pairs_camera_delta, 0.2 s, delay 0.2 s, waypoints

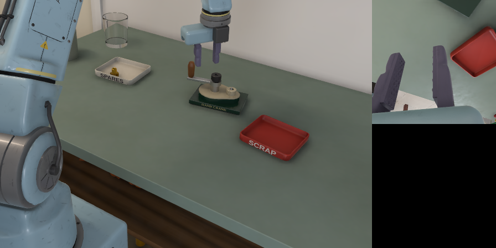R 67 -160 912, 0 79 61, 94 -21 27, 35. Base. Camera 527, 6 -83 -55

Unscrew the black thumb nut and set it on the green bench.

position x=+5 y=-9 z=+23 rotation rx=-1.6 ry=+36.2 rz=+28.6 | base forward=+0 left=+0 turn_left=+0.0
